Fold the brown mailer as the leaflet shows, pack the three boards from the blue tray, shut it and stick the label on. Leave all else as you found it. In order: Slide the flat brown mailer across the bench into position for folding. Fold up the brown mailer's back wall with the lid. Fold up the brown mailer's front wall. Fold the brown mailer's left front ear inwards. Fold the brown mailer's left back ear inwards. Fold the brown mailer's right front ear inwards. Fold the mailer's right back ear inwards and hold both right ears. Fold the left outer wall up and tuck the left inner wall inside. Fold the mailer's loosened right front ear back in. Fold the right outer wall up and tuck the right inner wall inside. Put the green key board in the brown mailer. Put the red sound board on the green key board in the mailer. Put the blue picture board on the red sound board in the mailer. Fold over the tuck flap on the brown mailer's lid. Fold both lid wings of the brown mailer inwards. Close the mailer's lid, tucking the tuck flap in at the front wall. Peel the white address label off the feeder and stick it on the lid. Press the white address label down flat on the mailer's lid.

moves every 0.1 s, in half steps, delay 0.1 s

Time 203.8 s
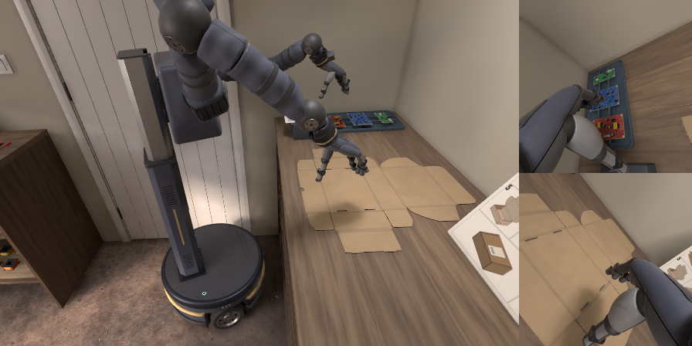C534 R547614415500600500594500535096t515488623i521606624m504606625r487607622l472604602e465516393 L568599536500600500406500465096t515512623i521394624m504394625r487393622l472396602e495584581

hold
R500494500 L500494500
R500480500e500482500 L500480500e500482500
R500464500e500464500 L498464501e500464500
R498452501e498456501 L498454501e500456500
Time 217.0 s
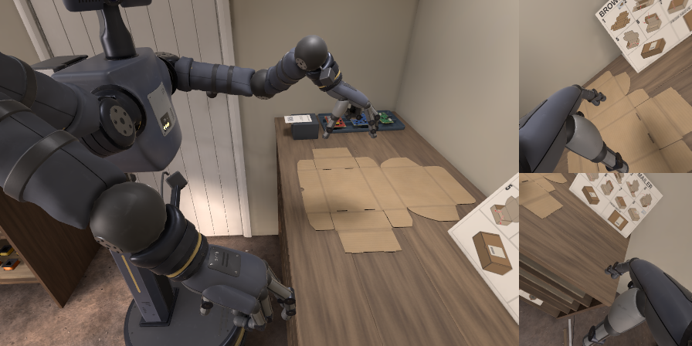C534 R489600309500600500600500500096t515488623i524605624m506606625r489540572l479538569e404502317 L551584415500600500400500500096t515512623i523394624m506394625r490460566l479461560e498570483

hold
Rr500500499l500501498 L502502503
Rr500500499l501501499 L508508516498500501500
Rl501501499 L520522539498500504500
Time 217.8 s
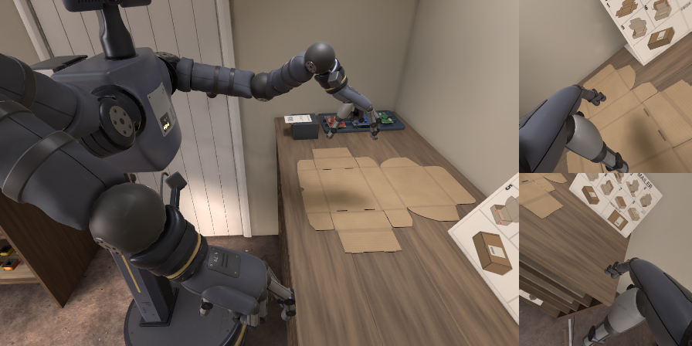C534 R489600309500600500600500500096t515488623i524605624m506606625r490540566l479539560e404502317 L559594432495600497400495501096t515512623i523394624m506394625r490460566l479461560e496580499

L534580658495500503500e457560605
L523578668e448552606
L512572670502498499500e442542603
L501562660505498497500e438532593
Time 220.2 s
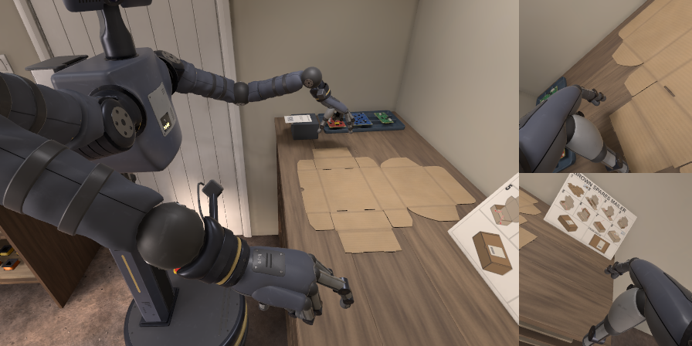C534 R511599311529596507596472491096t515488623i524605624m506606625r490540566l479539560e410512308 L564623501496600500400496499096t515512623i523394624m506394625r490460566l479461560e473595538

R560514479505528478500e519570462
R553524471507534484500e523574465
R544538468507538493500e525580468
R533554465507542500500e524590471
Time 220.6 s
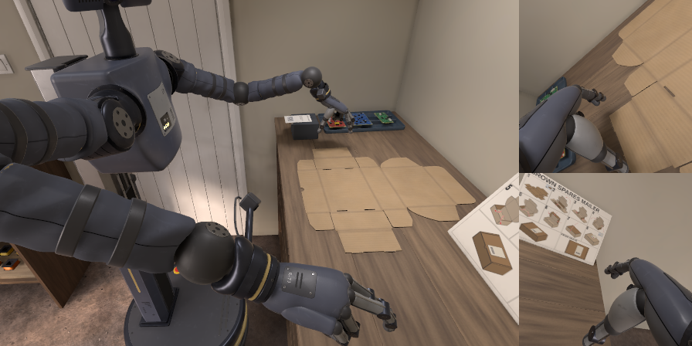C534 R526604304543590503585460465096t515488623i524605624m506606625r490540566l479539560e416530299 L564623501496600500400496499096t515512623i523394624m506394625r490460566l479461560e473595538

R520570471508540509500e522604474
R511578484508534516500e520610480
R508578497507526519500e520612487
R510570512506518520500e522610498
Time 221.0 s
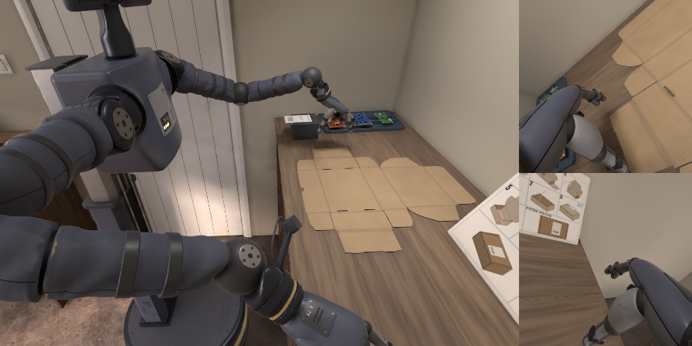C534 R529621300533594498576472441096t515488623i524605624m506606625r490540566l479539560e421554294 L564622501496600500400496499096t515512623i523394624m506394625r490460566l479461560e473594538

R522558527502508518500e528612506
R534544535500500514500e531614516
R545532545499494510500e538612526
R551522551497490507500e546602535
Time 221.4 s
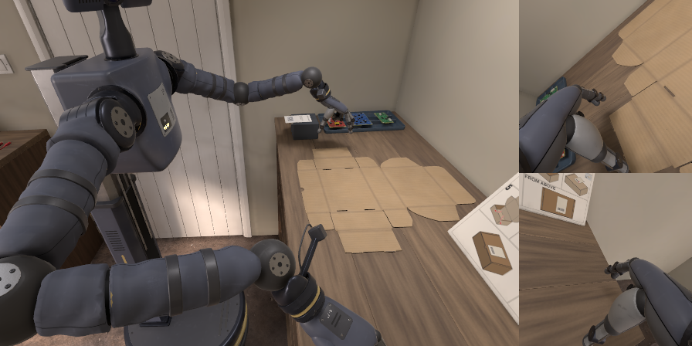C534 R535632308522598499578482440096t515488623i524605624m506606625r490540566l479539560e428578298 L564623501496600500400496499096t515512623i523394624m506394625r490460566l479461560e473595538

R555514557494488506500e551596543
R555508565494486506500e557590554
R553506573497486507500e560582561
R552504578498484508500e563572567
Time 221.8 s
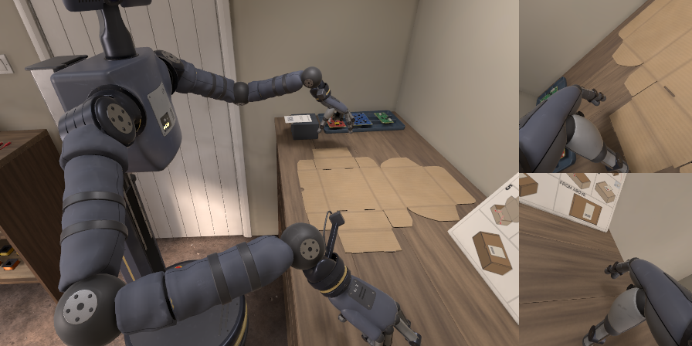C534 R545634319518598499584484447096t515488623i524605624m506606625r490540566l479539560e437594306 L564622501496600500400496499096t515512623i523394624m506394625r490460566l479461560e473595538

R548500583498482508500e565560570
R544496588498480508500e563550574
R540492590498480508500e562542576
R537488592499480510500e561532578
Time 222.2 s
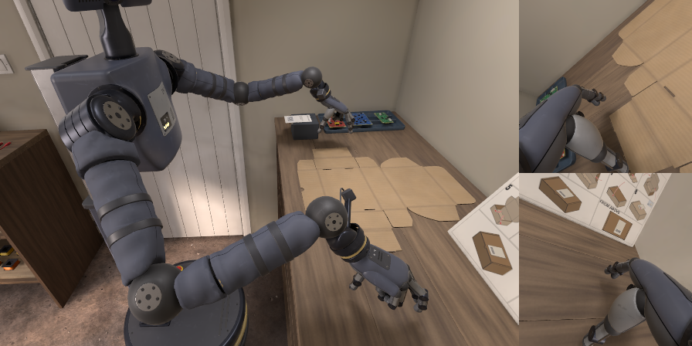C534 R556634340510599500592491462096t515488623i524605624m506606625r490540566l479539560e455609325 L564623501496600500400496499096t515512623i523394624m506394625r490460566l479461560e473595538

R531484594499478510500e558524577
R526480590501478509500e551516574
R521480586500478507500e545510571
R517478584500478507500e541506569
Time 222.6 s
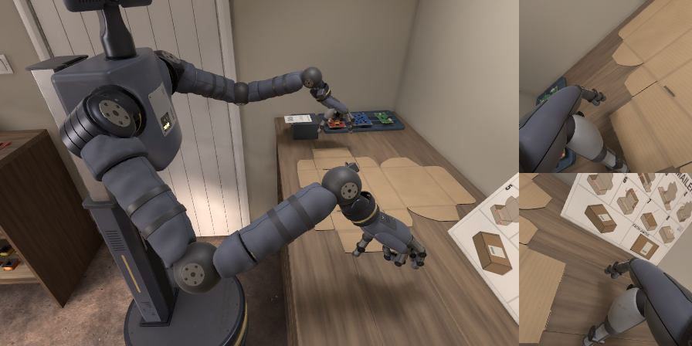C534 R562630360503600501597497478096t515488623i524605624m506606625r490540566l479539560e467613341 L564623501496600500400496499096t515512623i523394624m506394625r490460566l479461560e473594538

R513478577500478507500e538502564
R509478570499480506500e531498556
R506480562499482506500e525496548
R505482553500486504500e521496541
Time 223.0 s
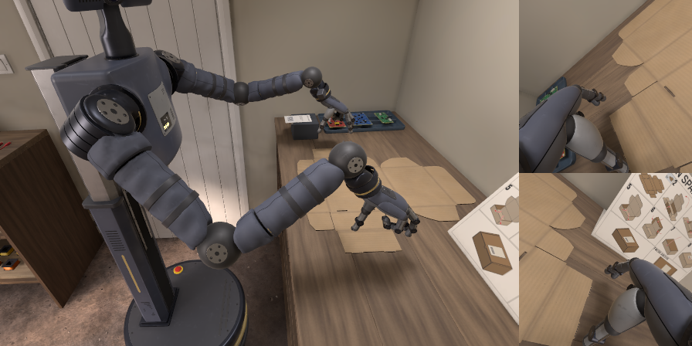C534 R564626375498600500600502491096t515488623i524605624m506606625r490540566l479539560e472613352 L564623501496600500400496499096t515512623i523394624m506394625r490460566l479461560e473594538

R503486543499488503500e515496535
R501488532499490503500e512496526
R499492522501494502500e506498517
R500496512500496500500e504500510
